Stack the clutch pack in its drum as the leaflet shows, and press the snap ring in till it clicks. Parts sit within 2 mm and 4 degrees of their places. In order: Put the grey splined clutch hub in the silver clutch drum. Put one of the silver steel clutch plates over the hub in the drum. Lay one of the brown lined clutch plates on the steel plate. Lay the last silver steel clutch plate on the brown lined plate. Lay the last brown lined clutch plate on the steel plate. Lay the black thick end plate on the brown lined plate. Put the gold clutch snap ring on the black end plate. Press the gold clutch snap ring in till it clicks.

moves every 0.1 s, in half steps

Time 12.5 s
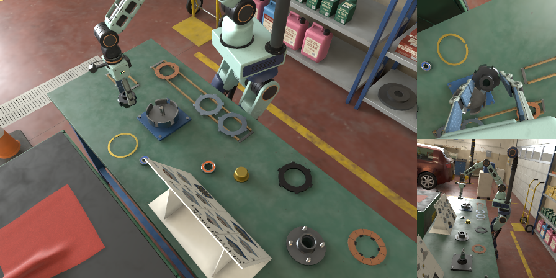C553 R412735480500600500440500580071e475615518

R600496494502492500500
R600496492502492498500
R594500492500494498500
R584502494500496498500
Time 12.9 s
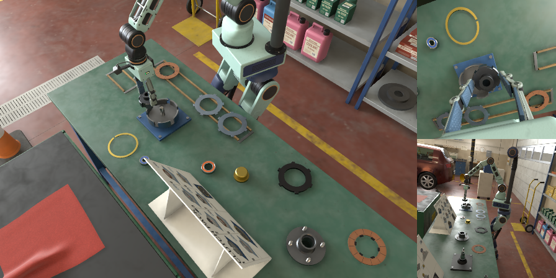C553 R434735478499600500436499577071e486607519

R562506497500496498500
R534508499
R514508499
R504504500
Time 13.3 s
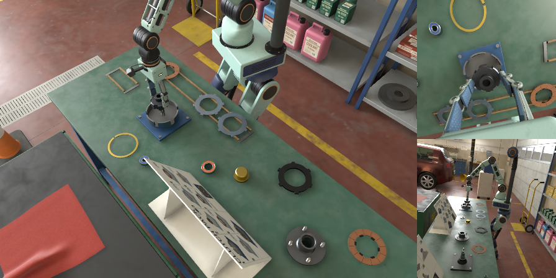C553 R443737477500600500434500576071e490606519

hold
hold
hold
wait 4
R502496492
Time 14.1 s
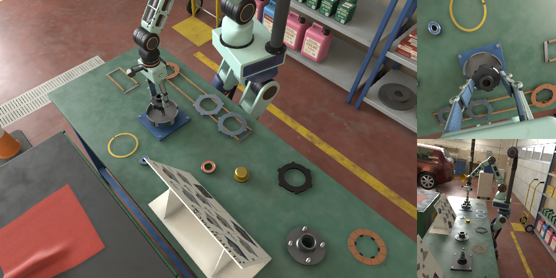C553 R443738477500600500434500576071e490606519

R505496486
R505498488502498500500
R502498494
hold
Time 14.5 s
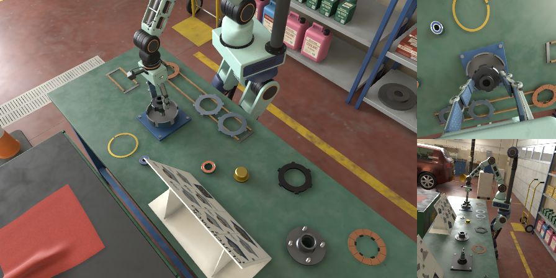C553 R444738475500600501434499575071e489607518

hold
hold
hold
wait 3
R502506500
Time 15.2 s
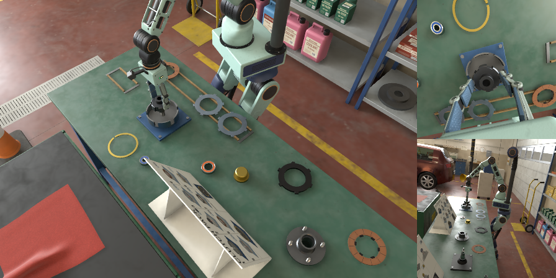C553 R444738475500600501434499575071e489607518

R502516500
R502524500
R500524500498502500500
R500526500
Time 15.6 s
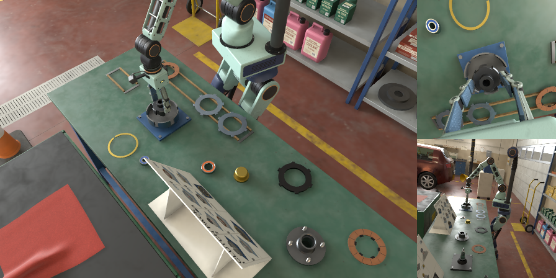C553 R444744475500600500434500576071e487608516

R500526500
R500526500
R500524500
R500520500
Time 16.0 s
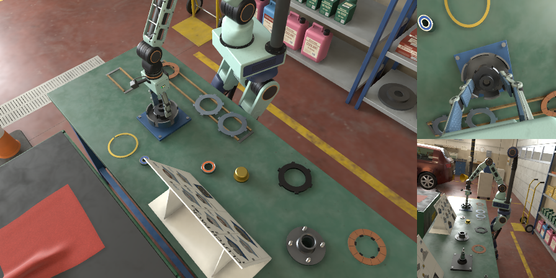C553 R444750475500600500435500576071e484611513

R500516500
R500508500
hold
hold
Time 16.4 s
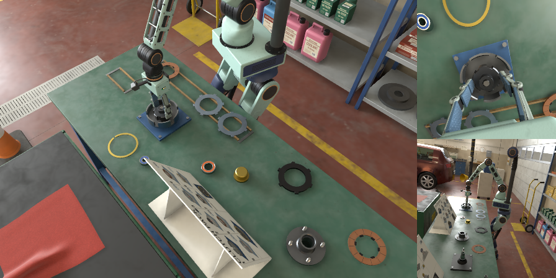C553 R444752475500600500435500576071e483612512

R500502500500500500515
hold
R502502500
hold
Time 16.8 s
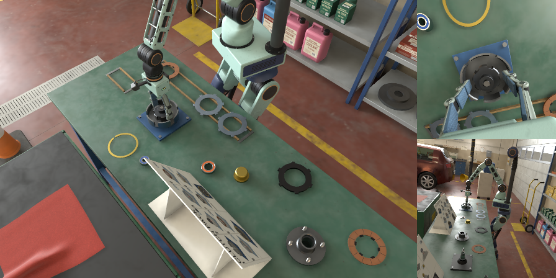C553 R444752475500600500435500576087e483613512

R500492500
R500478500
R500468500
R500464500
